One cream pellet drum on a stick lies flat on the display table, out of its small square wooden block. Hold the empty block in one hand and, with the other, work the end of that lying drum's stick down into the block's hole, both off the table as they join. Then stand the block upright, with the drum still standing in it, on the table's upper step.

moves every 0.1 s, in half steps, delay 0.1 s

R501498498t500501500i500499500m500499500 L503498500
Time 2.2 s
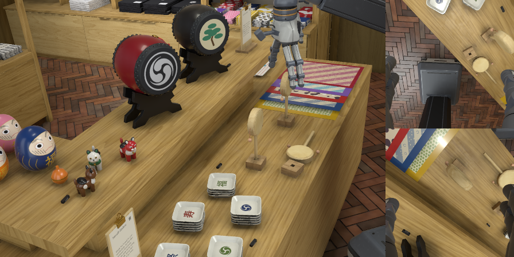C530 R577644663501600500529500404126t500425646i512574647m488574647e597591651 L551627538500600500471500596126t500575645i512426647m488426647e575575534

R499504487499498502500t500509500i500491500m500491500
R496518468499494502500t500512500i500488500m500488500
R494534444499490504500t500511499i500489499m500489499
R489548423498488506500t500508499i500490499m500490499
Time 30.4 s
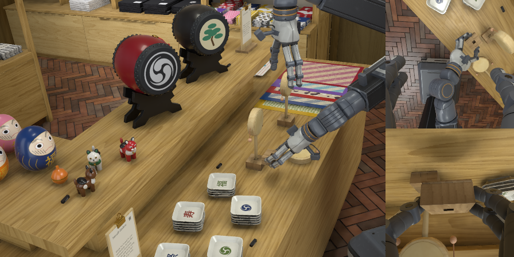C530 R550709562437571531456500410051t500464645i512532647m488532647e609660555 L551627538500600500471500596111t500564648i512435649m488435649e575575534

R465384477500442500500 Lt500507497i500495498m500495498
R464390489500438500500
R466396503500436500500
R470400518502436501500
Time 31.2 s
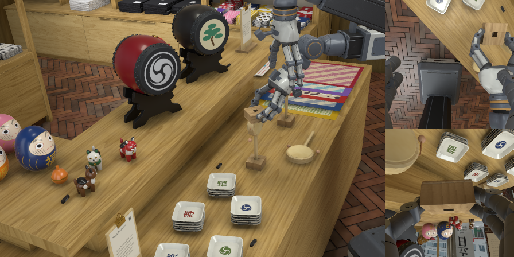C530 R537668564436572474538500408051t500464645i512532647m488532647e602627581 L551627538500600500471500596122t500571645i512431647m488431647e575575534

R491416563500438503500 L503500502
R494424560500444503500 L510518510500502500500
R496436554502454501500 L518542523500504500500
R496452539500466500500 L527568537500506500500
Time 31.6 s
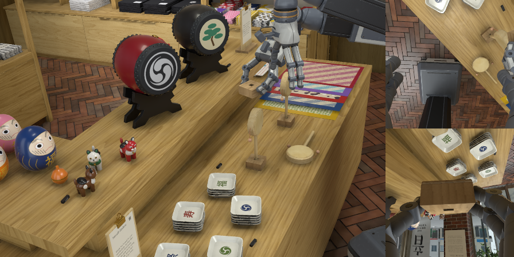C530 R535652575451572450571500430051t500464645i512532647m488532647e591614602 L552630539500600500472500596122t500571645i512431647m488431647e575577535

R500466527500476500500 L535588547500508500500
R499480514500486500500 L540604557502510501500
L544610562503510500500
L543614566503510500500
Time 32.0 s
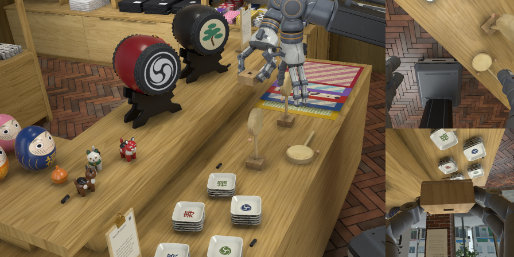C530 R535646581459572444581500441051t500464645i512532647m488532647e584607612 L559649549500600500478500598122t500571645i512431647m488431647e582592542

L542612568500510500500
L541612569500512500500
L539610573502514501500
L535610577502516501500
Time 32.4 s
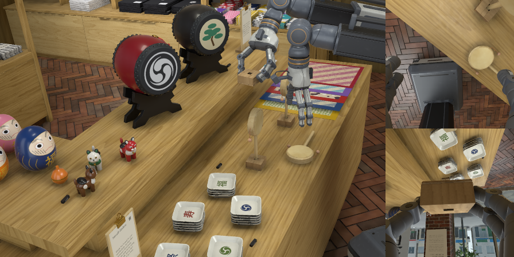C530 R535646580459572444581500441051t500464645i512532647m488532647e584607612 L567673563501600501486499599122t500571645i512431647m488431647e590612554

L533608581500516500500
L530606584499516502500
L526604583499516502500
L524598576502514501500
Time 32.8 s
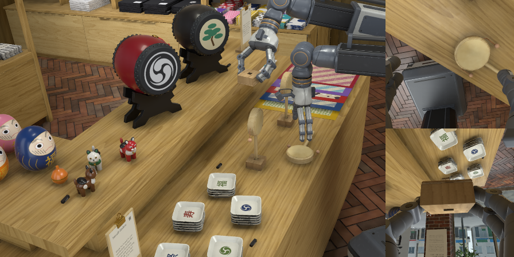C530 R534646580459572444581500441051t500464645i512532647m488532647e584607612 L573695580500600500497500600122t500571645i512431647m488431647e596631567

L519590563502510501500
L514572542500506500500
L508554523500504500500
L503530510
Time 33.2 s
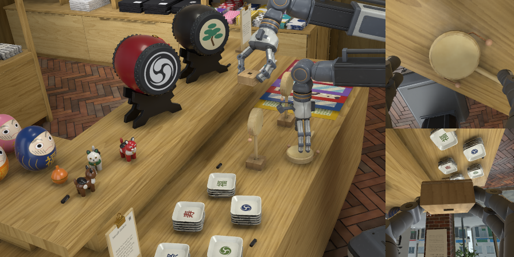C530 R535646580459572444581500441051t500464645i512532647m488532647e584607612 L576713591500600500503500600122t500571645i512431647m488431647e598647579

hold
hold
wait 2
L501496498
L502494497
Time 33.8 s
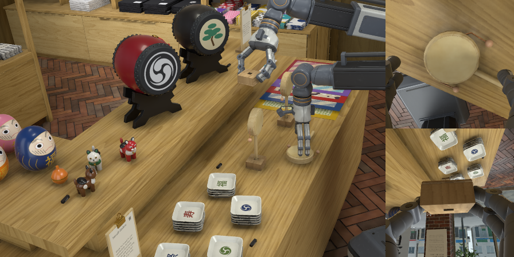C530 R535646580459572444581500441051t500464645i512532647m488532647e584607612 L576716592500600500504500600122t500571645i512431647m488431647e598651580

hold
hold
hold
L502506501t500494500i500504499m500504499
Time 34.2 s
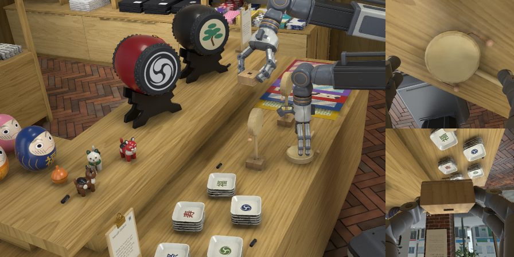C530 R535646580459572444581500441051t500464645i512532647m488532647e584607612 L577715592500600500504500600122t500571645i512431647m488431647e599650579

L502518504
L501528506t500495500i500504500m500504500
L502534504t500497500i500505500m500505500
L502536501i500505500m500505500
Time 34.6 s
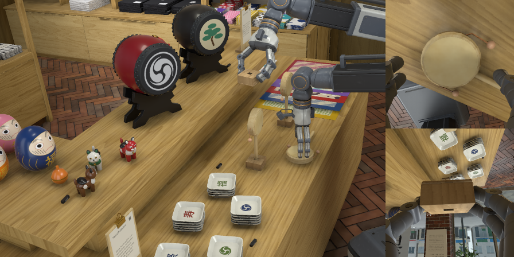C530 R535646580459572444581500441051t500464645i512532647m488532647e584607612 L577720593500600500504500600111t500564646i512436647m488436647e598653580

L502534501t500498500i500505500m500505500
L500526500t500498500i500505500m500505500
L501520498t500497500i500505500m500505500
L501510498t500497500i500505500m500505500
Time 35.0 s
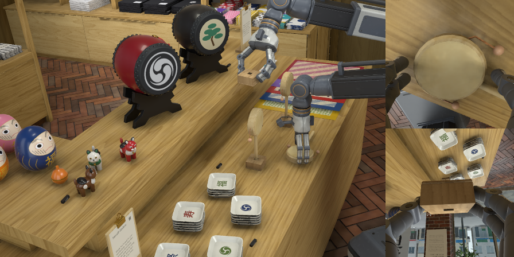C530 R534646580459572444581500441051t500464645i512532647m488532647e584607612 L577727593500600500504500600102t500562646i512442647m488442647e598659581

L503504500t500497500i500505500m500505500
Lt500497500i500505500m500505500
Lt500496500i500505500m500505500
Lt500496500i500505500m500505500
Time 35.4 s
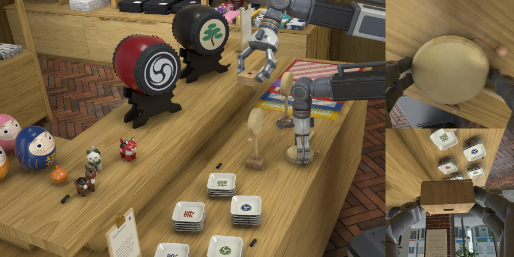C530 R535646580459572444581500441051t500464645i512532647m488532647e584607612 L577728593500600500504500600092t500558646i512448646m488448646e598661581

Lt500496500i500505500m500505500
Lt500500499i500501500m500501500
Lt500496500i500503500m500503500
Lt500492501i500505501m500505501
Lt500489501i500507500m500507500
hold
Lt500489500i500510500m500509500
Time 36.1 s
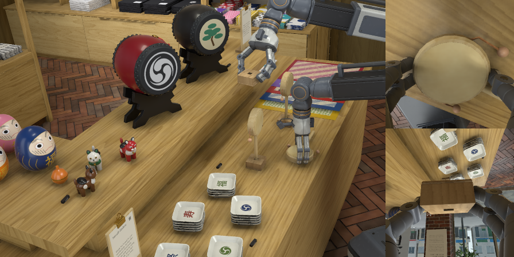C530 R535646580459572444581500441051t500464645i512532647m488532647e584607612 L577728593500600500504500600087t500555645i512451646m488451647e598661581

L501494498
L500478497499502502500
L497458493498506503500
L493434483493514507500
L488416472488524513500
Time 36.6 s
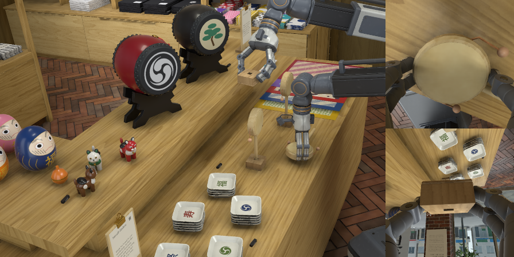C530 R534646580459572444581500441051t500464645i512532647m488532647e584607612 L576723592499600499507501600086t500555645i512451646m488451647e599658580

L482398460483536520500
L481388451481544526500
L479388448480548530500
L479392448483552534500
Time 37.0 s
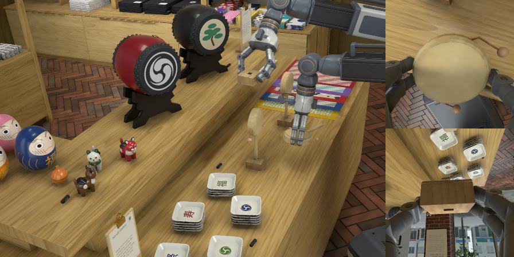C530 R534646580459572444581500441051t500464645i512532647m488532647e584607612 L572702584482598490531515594086t500555645i512451646m488451647e604642578

L480400449484552535500
L479404450487552538500
L480408453492552539500
L480410453493552540500
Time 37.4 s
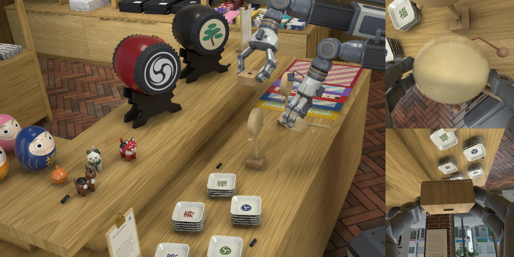C530 R535646580459572444581500441051t500464645i512532647m488532647e584607612 L567682574455589492556535575086t500555645i512451647m488451647e615630568

L479412455498550540500
L479414458502552538500
L476416458506552539500
L473418458509552539500
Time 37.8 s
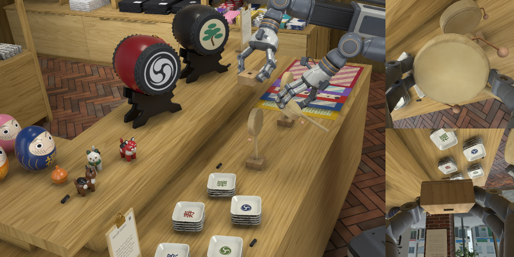C530 R535646580459572444581500441051t500464645i512532647m488532647e584607612 L561664565433574512568552552086t500555645i512451647m488451647e625623551

L472418460513552537500
L469416460516552536500
L467414461519552536500
L463414463521554535500
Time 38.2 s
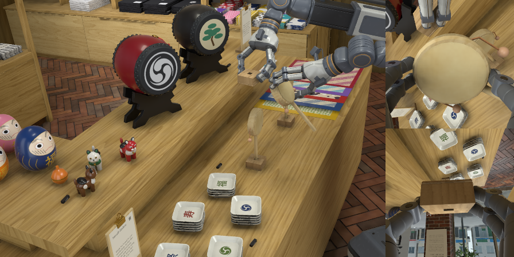C530 R535646580459572444581500441051t500464645i512532647m488532647e584607612 L555647558427553544568566533086t500555645i512451647m488451647e625619531

L459410465525554533500
R504498498 L456406465528554530500
R507508487500498500500 L453402466531554525500
R510518473 L452402468531552522500
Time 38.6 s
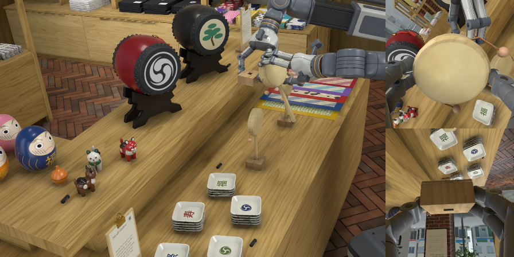C530 R535646580459572444581500441051t500464645i512532647m488532647e584607612 L547629551441528576563575521086t500555645i512451647m488451647e611616510

R516532455500494500500 L452410470530546517500
R522540439500492500500 L459422475527538514500
R526546423500490500500 L467444484520530510500
R529544412500488500500 L477464488515520506500
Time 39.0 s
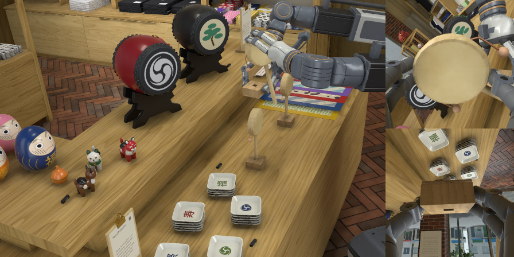C530 R538654570462572442584500445051t500464645i512532647m488532647e586613606 L538612545465506593560578517086t500555645i512451647m488451647e586612494

R528528414500488500500 L489482495509512501500
R524506423499488502500
R517486446
R510478465500496500500
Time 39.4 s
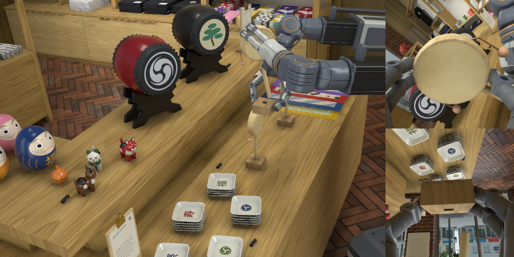C530 R543659553466572439588500452051t500464645i512532647m488532647e588618594 L535609544472501596560578517086t500555645i512451647m488451647e577611490

R506480485500498500500
hold
L502496501
hold
hold
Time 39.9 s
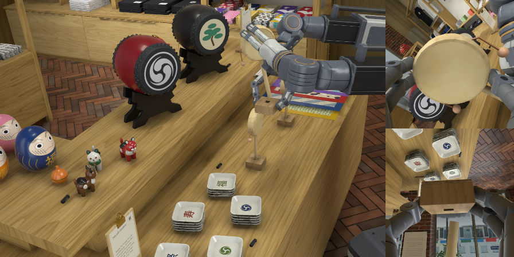C530 R544656550467572438588500453051t500464645i512532647m488532647e589616590 L535609544472501596560578517086t500555645i512451647m488451647e577611491

hold
hold
L503498502
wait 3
L500500497502500501500
